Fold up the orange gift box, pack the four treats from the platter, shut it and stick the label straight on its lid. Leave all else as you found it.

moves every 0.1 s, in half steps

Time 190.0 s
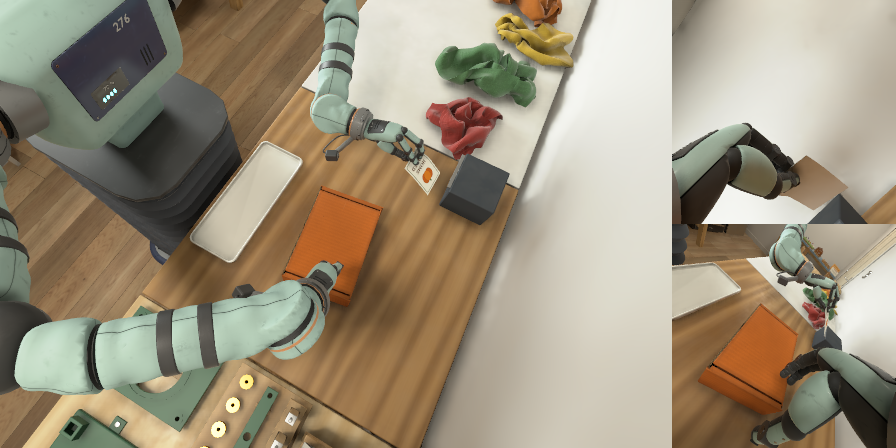C567 R502657283494600493558509581062t513502605i518576606m504576605e422599257 L548654349576553463453585524000t513466604i518459605m503456604e508627444

L418496436498496501500e491554435
L418498436500496500500e487554430
L416496437500496500500e480554424
L416496437500496500500e474554420
L418496436500496500500e467548418
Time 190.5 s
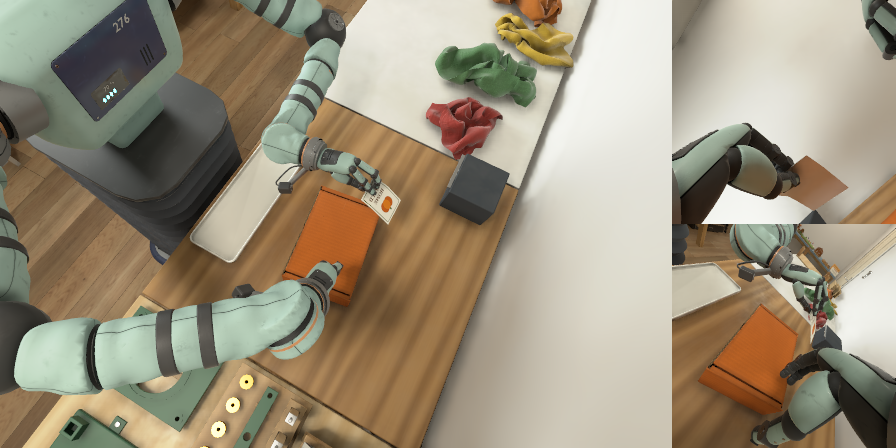C567 R502657283494600493558509581062t513502605i518576606m504576605e422599257 L525653331578553466451585521000t513466604i518459605m503456604e503643425

L421498437500496500500e460544417
L421500439499496498500e455540417
L425506444499496498500e451534423
L448522463500498500500e463524450
L476534484
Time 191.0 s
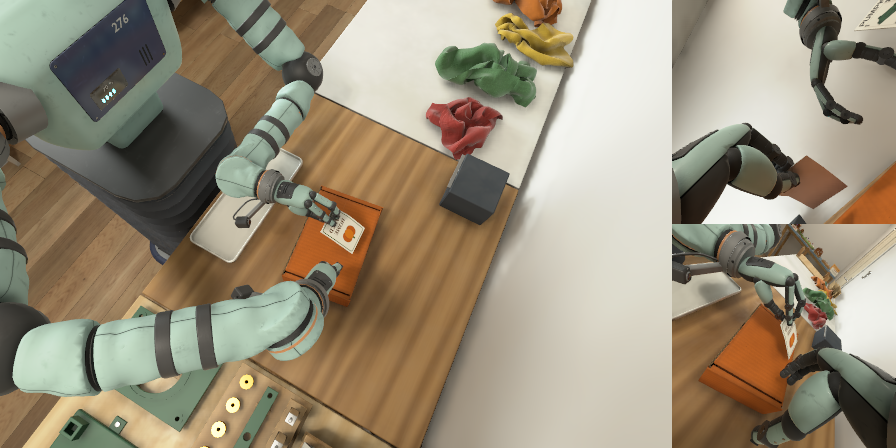C567 R501657283494600493558509581062t513502605i518576606m504576605e422599257 L507657317579553469451585520000t513466604i518459605m503456604e491653405

L492524497
hold
hold
hold
hold
